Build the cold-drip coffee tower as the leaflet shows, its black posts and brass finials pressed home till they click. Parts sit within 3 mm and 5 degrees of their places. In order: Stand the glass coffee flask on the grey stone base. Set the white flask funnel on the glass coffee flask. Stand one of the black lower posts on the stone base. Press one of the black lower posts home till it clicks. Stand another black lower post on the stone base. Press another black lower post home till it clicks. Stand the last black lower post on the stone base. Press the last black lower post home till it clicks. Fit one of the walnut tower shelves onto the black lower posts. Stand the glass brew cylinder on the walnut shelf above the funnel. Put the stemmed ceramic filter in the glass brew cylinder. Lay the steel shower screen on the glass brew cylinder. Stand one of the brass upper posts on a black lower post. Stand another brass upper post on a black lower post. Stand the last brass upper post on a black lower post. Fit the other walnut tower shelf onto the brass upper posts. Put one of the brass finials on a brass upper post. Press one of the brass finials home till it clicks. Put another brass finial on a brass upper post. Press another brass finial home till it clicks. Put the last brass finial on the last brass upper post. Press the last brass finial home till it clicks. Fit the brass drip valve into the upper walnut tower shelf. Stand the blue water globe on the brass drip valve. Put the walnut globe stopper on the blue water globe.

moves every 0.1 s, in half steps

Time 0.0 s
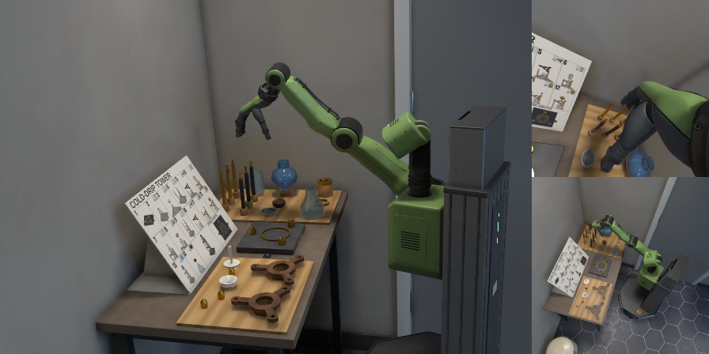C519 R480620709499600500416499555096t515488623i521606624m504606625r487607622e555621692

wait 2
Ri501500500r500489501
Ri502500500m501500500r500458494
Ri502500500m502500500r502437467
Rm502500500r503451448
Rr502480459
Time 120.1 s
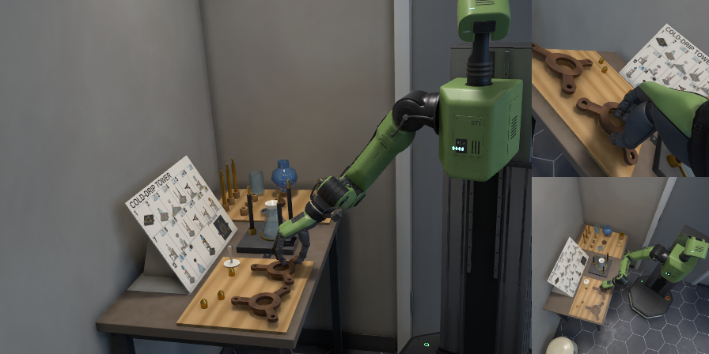C519 R504685608488599499401488492028t515525624i524568626m506568626r490540566e554663678

R502526501500494500500
R500512500
R500504500
hold
hold
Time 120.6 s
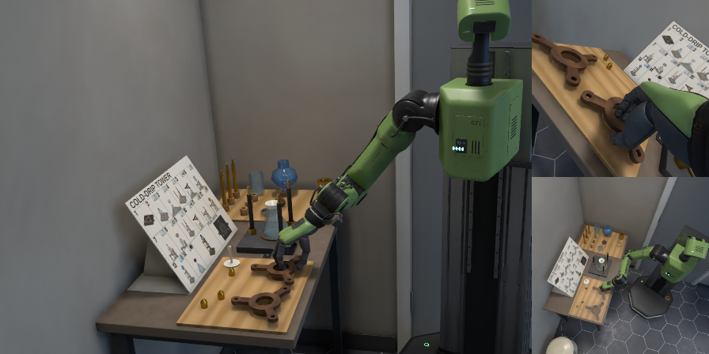C519 R504688608488599499401488490028t515525624i524568626m506568626r490540566e555663680

hold
hold
R501498498
hold
hold
R501500498
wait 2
Rt500509501i498495500m498495501
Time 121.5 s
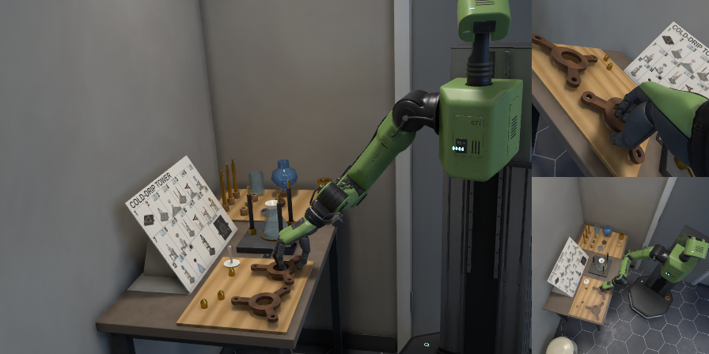C519 R504688608488599499401488490028t515525624i524568626m506568626r490540566e555663680

hold
Rt501511500i498495500m498495501
Rt501508499i499495500m499494500
Rt501513498i499495500m499494500
Rt501517496i500495500m500494500
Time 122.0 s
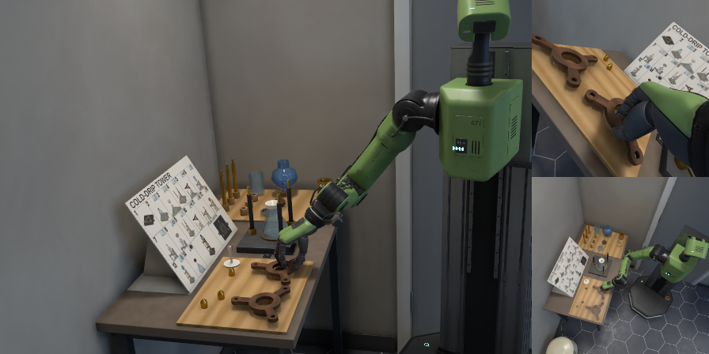C519 R504688607488599499401488490012t516536626i521562627m503563628r490540566e555663680

R500500500500500500500t501520494i500495500m500493499
Rt500518494
Rt499515495i501494499
Rt498512496i501493499
hold
hold
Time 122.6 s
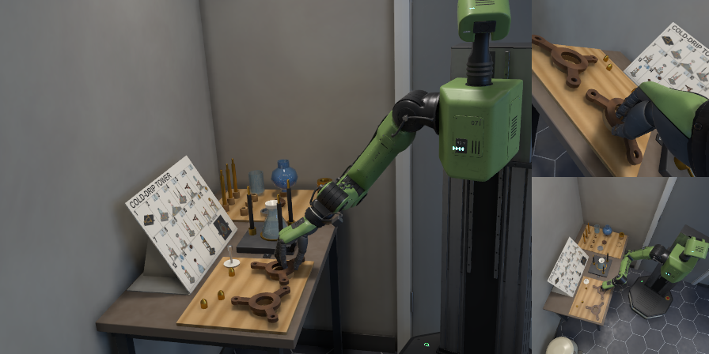C519 R504688608488599499401488490011t516537626i522563628m503563629r490540566e555663680

R501486498500504500500
R501470496500506500500
R500458492499504502500
R500450485501500504500
R498438477503494505500
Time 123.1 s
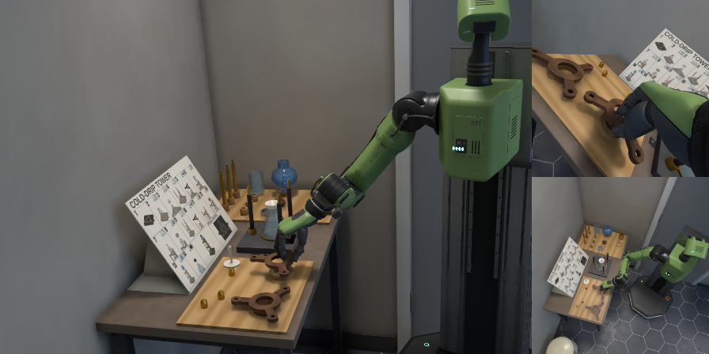C519 R504679606486599499401486492011t515536626i522563628m503563629r490540566e552663675

R495428464502488507500
R493424450500484506500
R493422442498484506500
R492422438499482504500
R488426435499482502500
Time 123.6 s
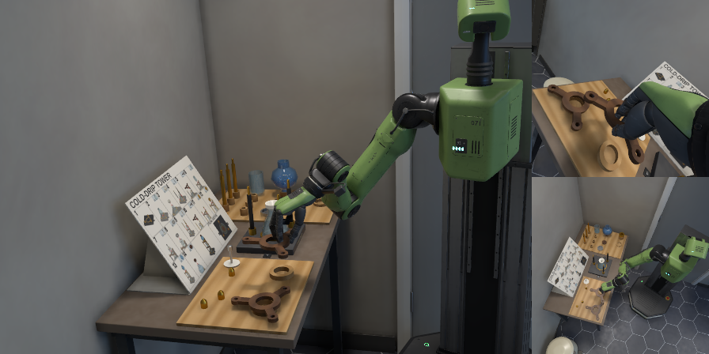C519 R502659592482598497404481478011t515536626i522563628m503563629r490540566e546663655

R488430435500482500500
R491438442500484500500
R492448452499486502500
R493460463498488501500
R497472474498492499500
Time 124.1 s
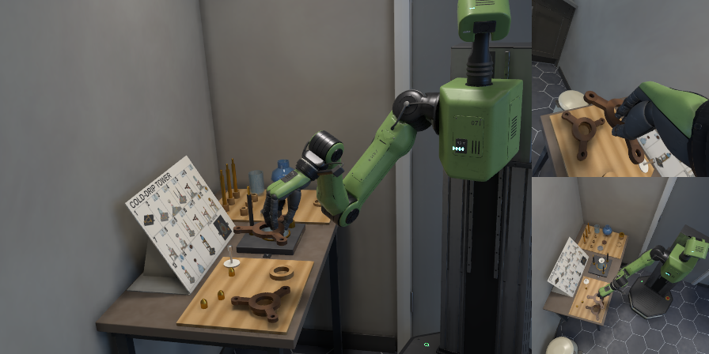C519 R499643577482598494408481465012t515536626i522563628m503563629r490540566e542658633

R498482483500494500500
R500490492
hold
hold
R500500500
hold
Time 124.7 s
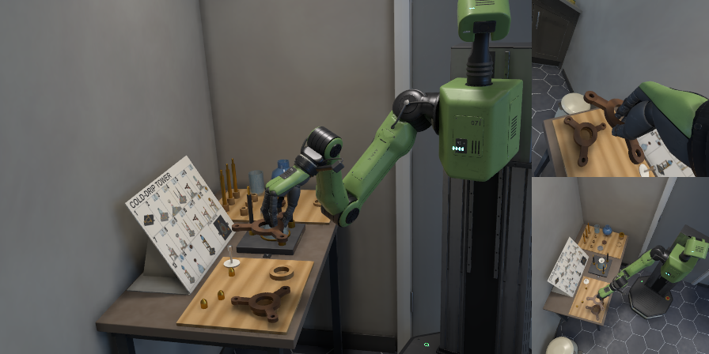C519 R499641575482598494409481462012t515536626i522563628m503563629r490540566e542657630

B500500496
B500500487
B499500476
B499500467
B499500459
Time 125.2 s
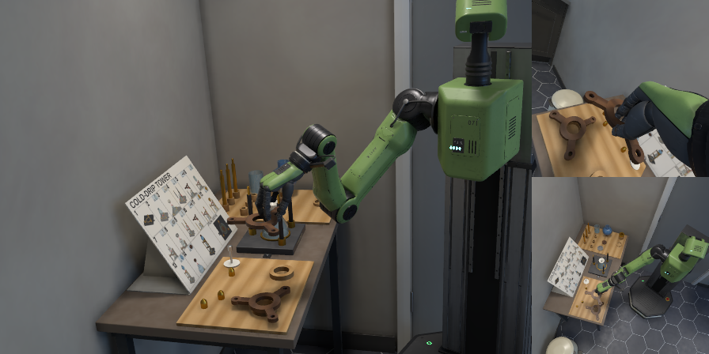C519 R494641587482598495407481470012t515536626i522563628m503563629r490540566e541657637

R499500502 B499500451
B499500443
B498500436
B498500431
R501498502 B498500427
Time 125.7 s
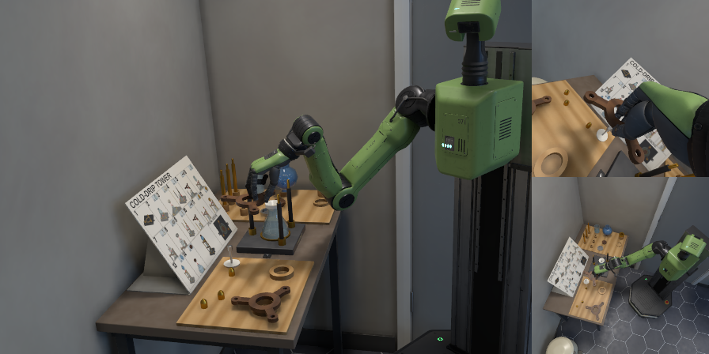C519 R486641624481598500402481493011t515536626i522563628m503563629r490540566e544657660

B498500424
R500498500500502500500 B498500422
B498500420
B498500420
R502500501 B498500422
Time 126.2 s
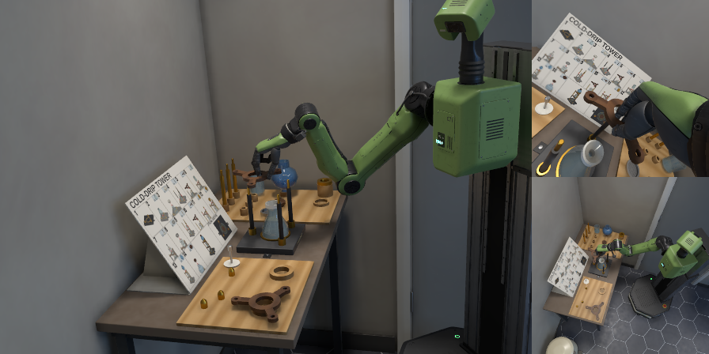C519 R490641673482598505404481523012t515536626i522563628m503563629r490540566e555656689

B498500424
B498500427
B499500432
B499500438
B498500444
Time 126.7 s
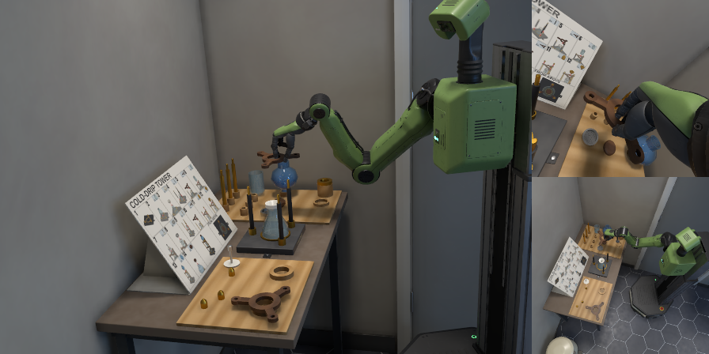C519 R504641712484598510414481547012t515536626i522563628m503563629r490540566e572656712

B498500451
R501498498 B499500459
B500500468
B500500478
R498500499502500501500 B499500487
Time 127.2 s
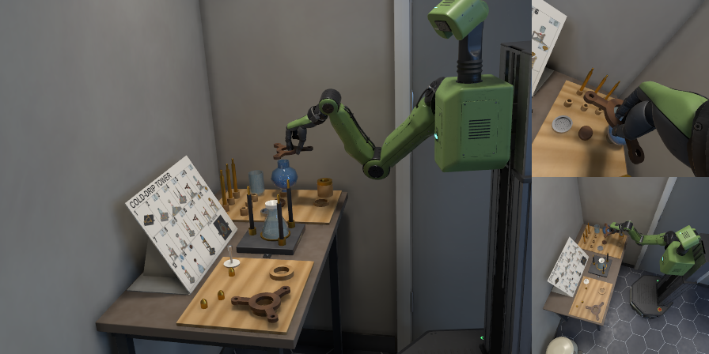C519 R515641729485598512420481557012t515536626i522563628m503563629r490540566e583656722

R499500498
R501500498500500500500
hold
hold
R500498500
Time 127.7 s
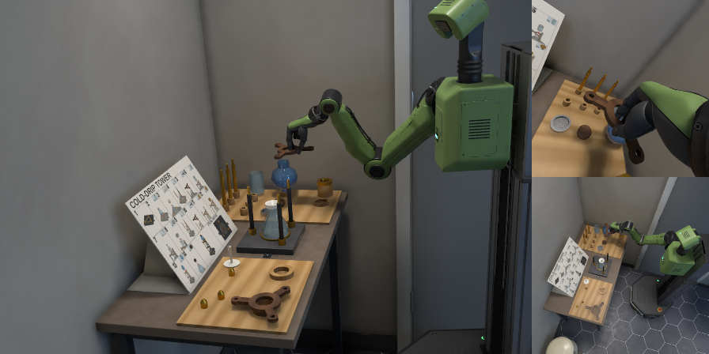C519 R515641730485598512420481558012t515536626i522563628m503563629r490540566e584657722

hold
hold
R493498480498494499500
R486496459496486501500
R479494439496480501500
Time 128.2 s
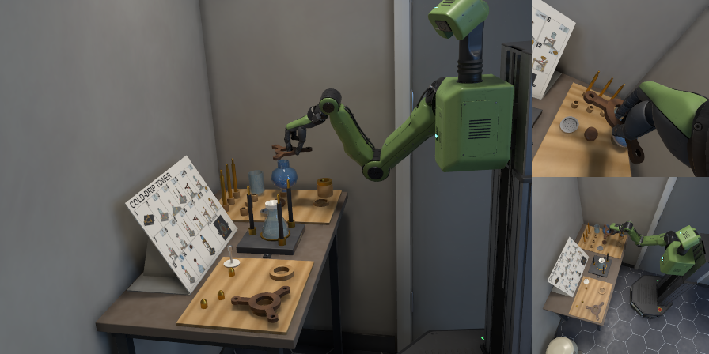C519 R513640724484598509417482552012t515536626i522563628m503563629r490540566e582657719

R476494425496474501500
R474494419498468499500
R475492415500466500500
R476492413499466502500
R476492411499466502500
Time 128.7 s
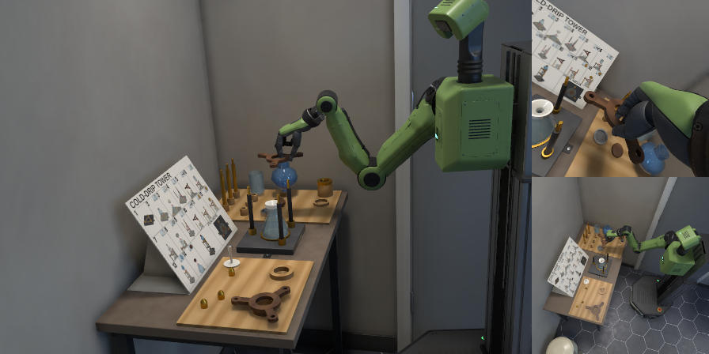C519 R506638701482598502405482525012t515536626i522563628m503563629r490540566e575658701

R477494409500464500500
R477498409500464500500
R481500410500466500500
R483504410500468500500
R488512422499472502500
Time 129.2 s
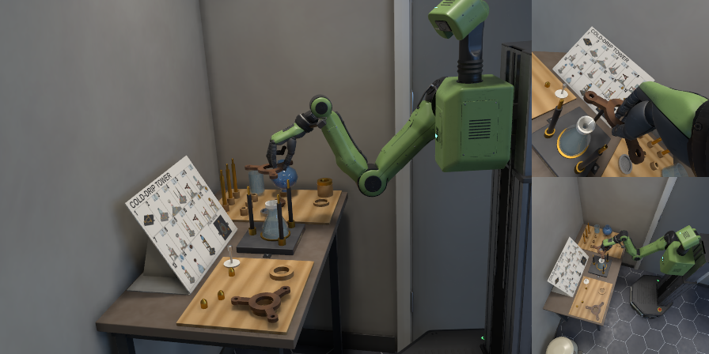C519 R501639677483598497402483493012t515536626i522563628m503563629r490540566e571656681

R494518436500478500500
R499520456500484500500
R501518471500490500500
R502510486500494500500
R502504494
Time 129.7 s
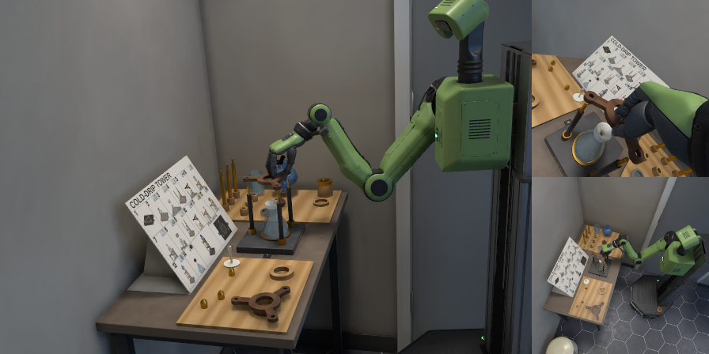C519 R500643668483598496403483482012t515536626i522563628m503563629r490540566e574658672

hold
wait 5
R502500501
hold
hold
hold
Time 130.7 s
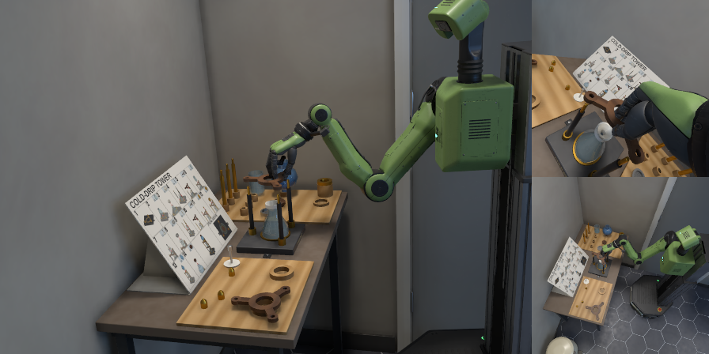C519 R501643668483598496403483482012t515536626i522563628m503563629r490540566e574658672

R500510500
R502520501
R502524501
R500522500
R500520500
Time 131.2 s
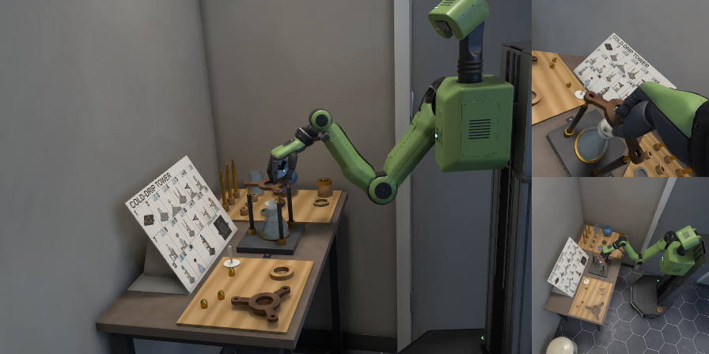C519 R501648668483598496403483482012t515536626i522563628m503563629r490540566e577660672

R500518500
hold
hold
hold
R500510500
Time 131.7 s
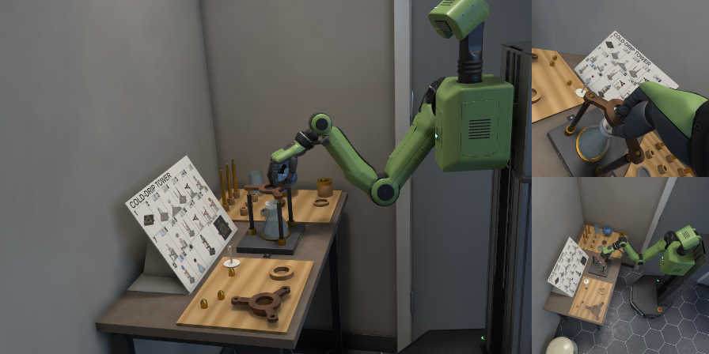C519 R501650668483599496403483482012t515536626i522563628m503563629r490540566e578662672

R500520500
R500524500502500501500
R500520500
hold
R500504500500500500500
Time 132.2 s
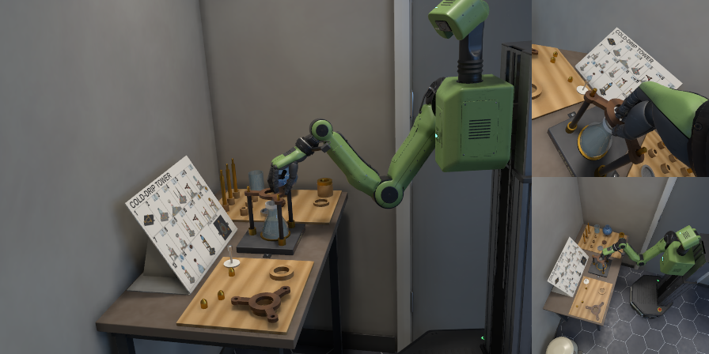C519 R501655668483598496403482482012t515537626i522563628m503563629r490540566e581664671

hold
R500502500
Rt498503499i500496499m500494498
Rt499501500i500498500m500498500
Rt500499500i500501500m500501500
Rt500499500i500503500m500503500
R500500500t500498499i499504499m499504499
R500480500t500496499i499504499m499504499
R499458502t500490499i500507499m501507498
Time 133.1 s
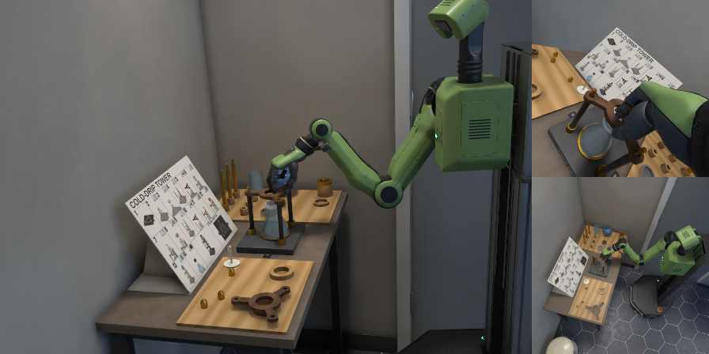C519 R501653668483598496403483482019t515533625i522566627m502567629r490540566e580663672

R496448515498508491500i501505498m503504497
R491444533496516484500t500495500i502501499m503500498
R487450557498524483500
R488462577500530485500i501498500m501498500
R488478590501534490500t500501499m501499499
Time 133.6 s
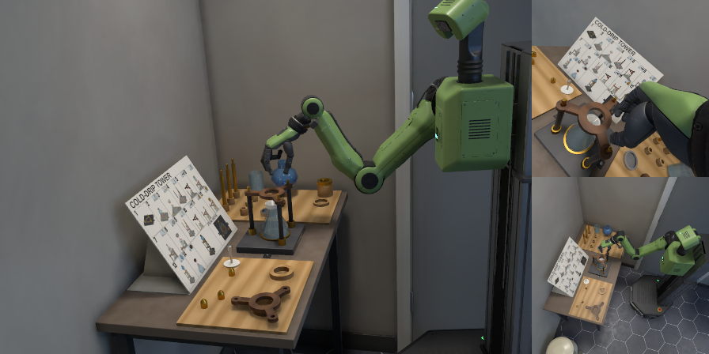C519 R499640680494600496400494499030t515525625i524569626m505569626r490540566e567653682

R490492592502532492500
R492498583503528495500
R495500567503522497500
R498500547502516499500
R500500531502510499500
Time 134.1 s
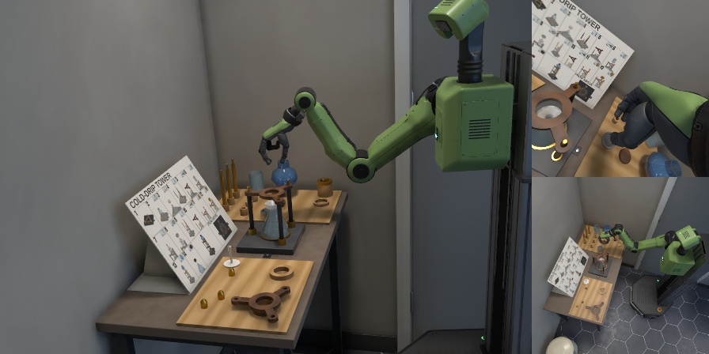C519 R497639700498600499403498523028t515526624i524569626m506569625r490540566e565649696

R500500516
R500500506500502500500
hold
hold
B501500501
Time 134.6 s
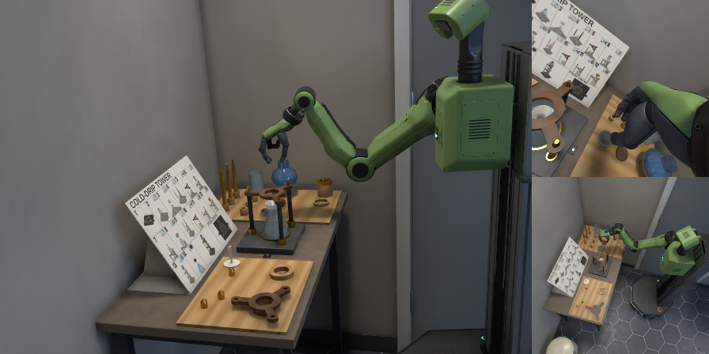C519 R497639702499600499403499525028t515526624i524569626m506569625r490540566e566649698

B508500511
B520500528
R493502496 B532501545
B538502555
B539502556
